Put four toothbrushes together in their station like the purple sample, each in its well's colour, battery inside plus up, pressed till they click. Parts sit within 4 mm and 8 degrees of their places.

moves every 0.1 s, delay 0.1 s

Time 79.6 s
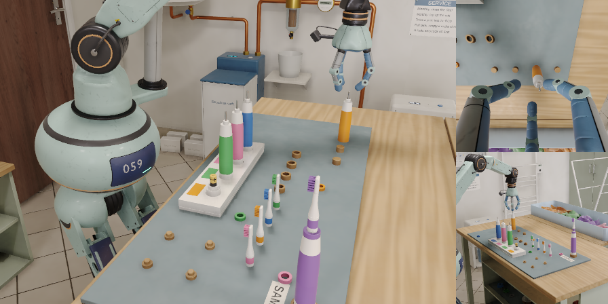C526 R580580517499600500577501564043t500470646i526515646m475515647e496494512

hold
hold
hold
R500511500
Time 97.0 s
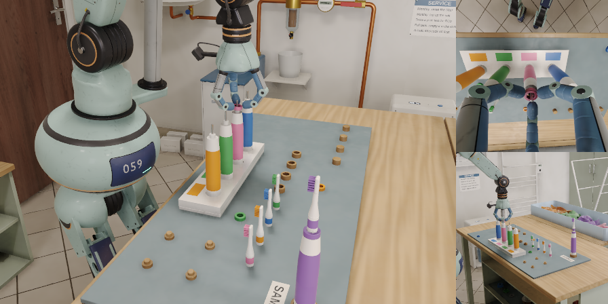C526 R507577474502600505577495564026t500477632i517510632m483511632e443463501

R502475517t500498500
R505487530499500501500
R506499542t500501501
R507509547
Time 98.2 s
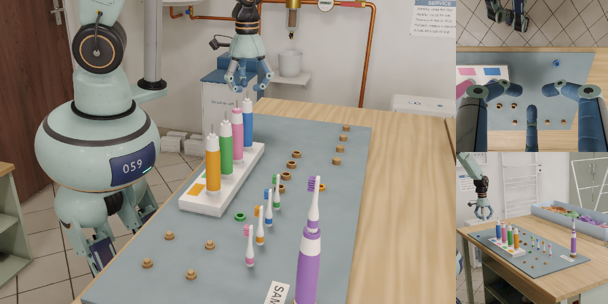C526 R514589527501600501576499564035t500475633i522513632m478513632e454465510

R505535537
R504540530
R503544523501500500500
R502540514500500500500
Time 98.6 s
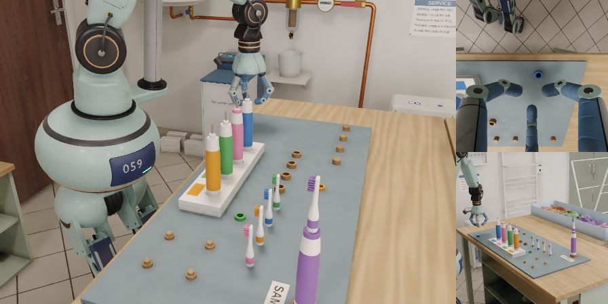C526 R516606540500600500576500564035t500475633i522513632m478513632e470472519

R501531507
R500517503
R499505500
hold
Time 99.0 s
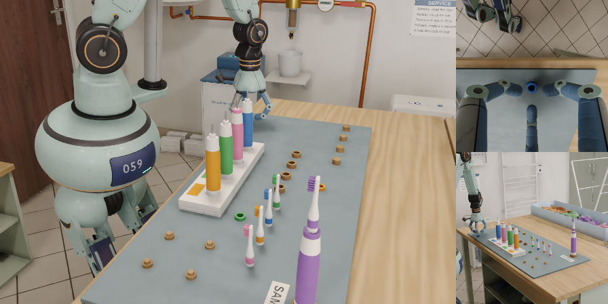C526 R516614542500600500577500564035t500475633i522513632m478513632e476477522

hold
R501506500
R501512500
R500514500
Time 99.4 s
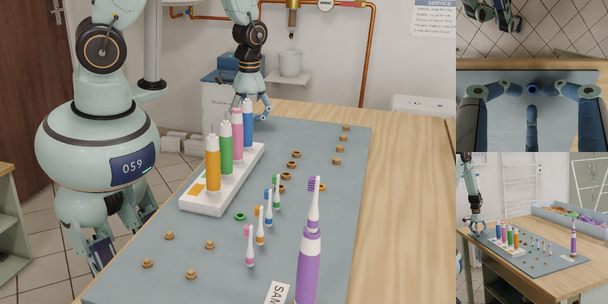C526 R516617542500600500576500564035t500475633i522513632m478513632e478478522

R500512500t500505500i496498501m504498501
R500507500
R500504500i496498500m504498500
Rt500503500i495497500m505497500
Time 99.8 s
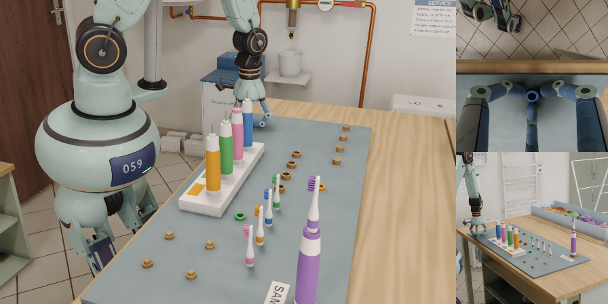C526 R516620542500600500576500564026t500480633i519511633m481511633e481480523

R500501500t500503500i495497500m505497500
Rt500503500
R500499500t500504500i495497500m505497500
R498491497t500501499i496498498m504498498
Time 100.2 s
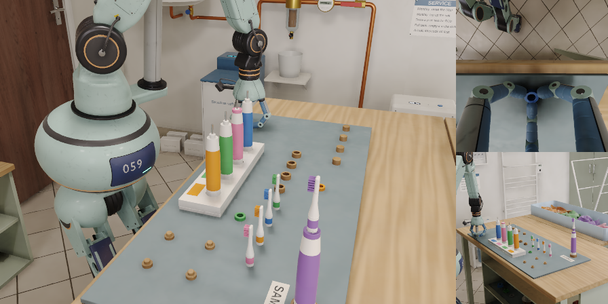C526 R516620542500600500576500564018t500482633i515509634m485508633e481480523

R496481493t500506495i490494492m511494492
R491471482t500512491i483490485m517490485
R486465472t500513491i482490485m518490485
R484464467
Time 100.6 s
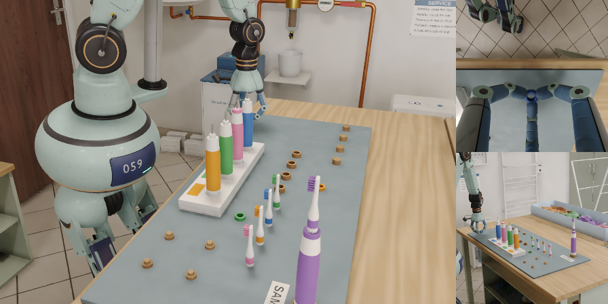C526 R512608535501600500576500564016t500483632i514508632m487508632e469472517

R483465465
R483466463
R484466462
R487465462
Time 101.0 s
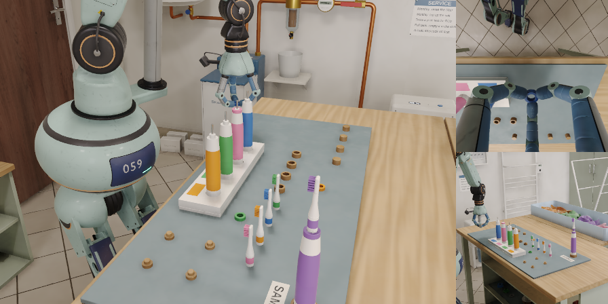C526 R505593519501600501576499564016t500483632i514508632m487508632e450464508

R492464461
R500465461
R508467461m517489485
R517471463
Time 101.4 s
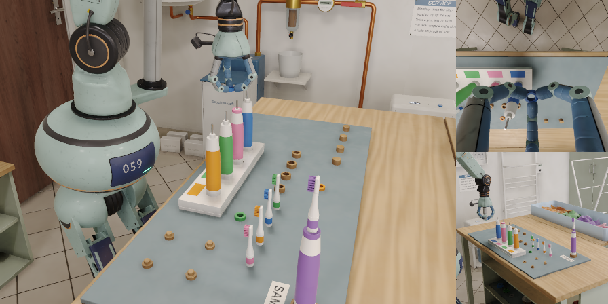C526 R504578502501600501576499564016t500483632i514508632m487508632e436461506

R523478467
R520493476
R514505484
R507507493
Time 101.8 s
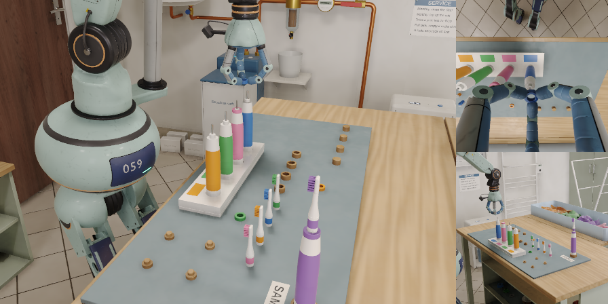C526 R512574491500600500576500564016t500483632i514508632m487508632e441462505

hold
Rm516488485
R500500500
hold
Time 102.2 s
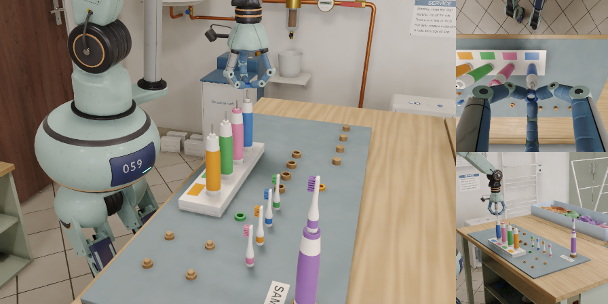C526 R512574491500600500577500564016t500483632i514508632m487508632e442462504

R501505500500500501500
R501511501
R501514501
R500513500
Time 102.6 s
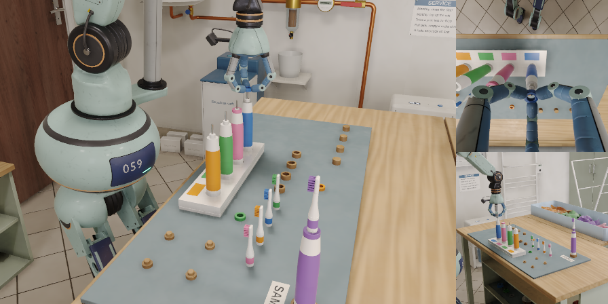C526 R513578491499600500576501564016t500483632i514508632m487508632e445463504

R500510500
R500507500
R500505500
R500505500
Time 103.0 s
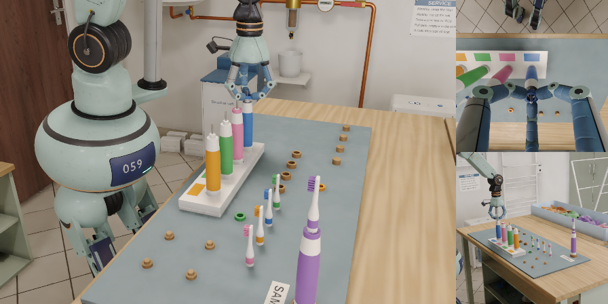C526 R513582491499600500576501564016t500483632i514508632m487508632e447464503

R500505500
R500504500
hold
R500501500
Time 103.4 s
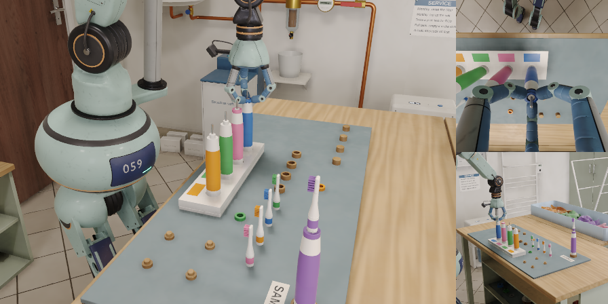C526 R513583491499600500576501564016t500483632i514508632m487508632e448464503

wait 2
R500499500t500510493i487493490m513490489
Rt500503498i495497497m505496497
R500499500t500499500i501500500m499500500
R500497500t500497500i503502500m497502500
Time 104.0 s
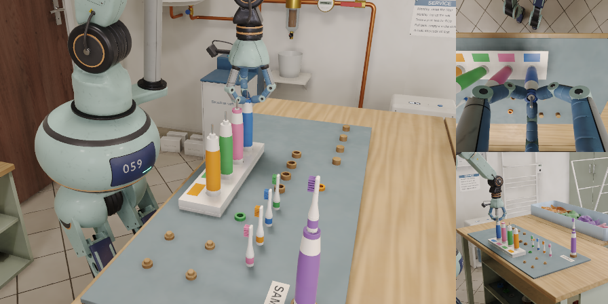C526 R513583491499600500577501564017t500482632i514508632m486508632e448464503

R500487500t500495500i505503500m496503500
R502478499t500492500i508505500m492505500
R510484496t500494500i506504500
R520498491t500497500m496502500
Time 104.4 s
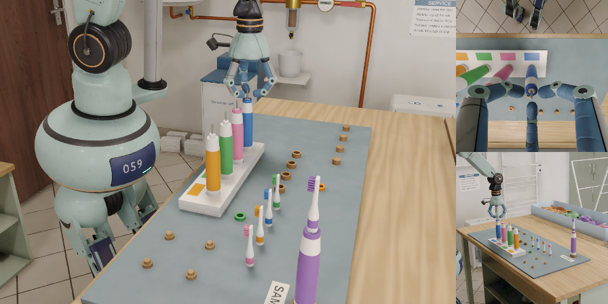C526 R514577490499600500577500564030t500475632i520511632m481511632e446463504

R533512485
R541521482t500501500
R543526481
R542528480
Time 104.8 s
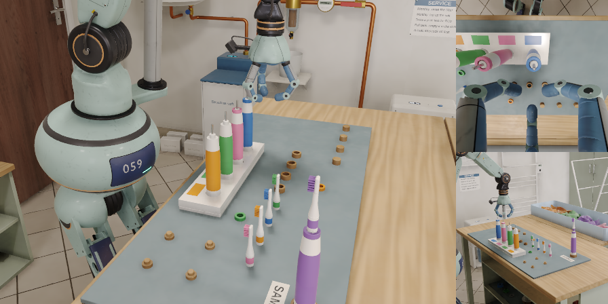C526 R528583484498600500576501564035t500474632i522513632m478513632e463470499

R541529477
R538529473
R532529468
R526530462
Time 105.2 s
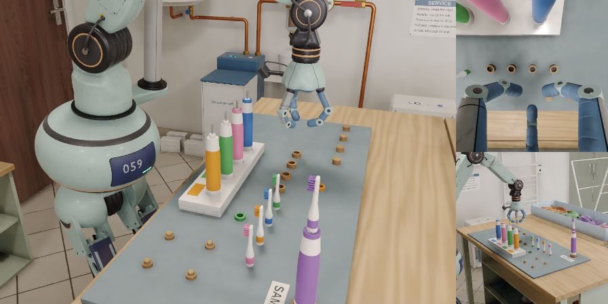C526 R546596473498600501576501564034t500475632i522513632m478513632e481483491

R515529458
R506529457
R502528467
R501527479
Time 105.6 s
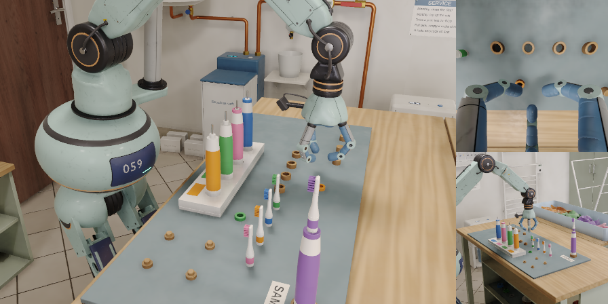C526 R551608455498600501577501564034t500475632i522513632m478513632e489495482

R501516491
R500506497499500499500
R499500500
hold
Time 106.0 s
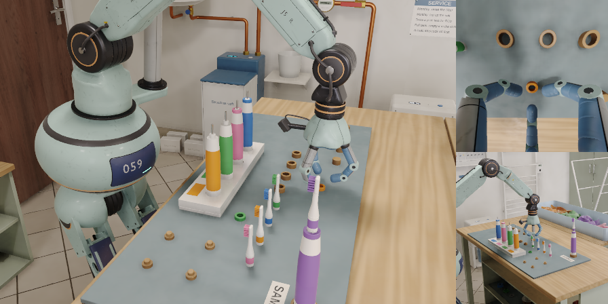C526 R551614451499600500576500564034t500475632i522513632m478513632e490497480

hold
hold
R500506500
R500512500
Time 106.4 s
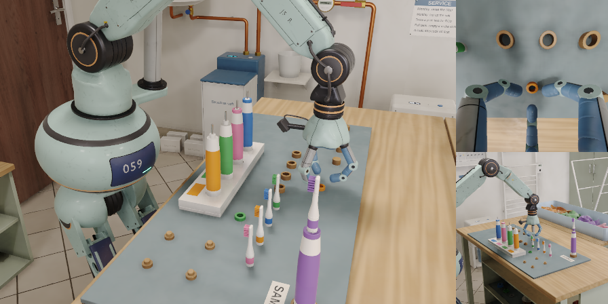C526 R551616451500600500576500564034t500475632i522513632m478513632e490498480

R500514500
R500512500t500505500i496498500m504498500
R500507500
R500504500i496498500m504498500
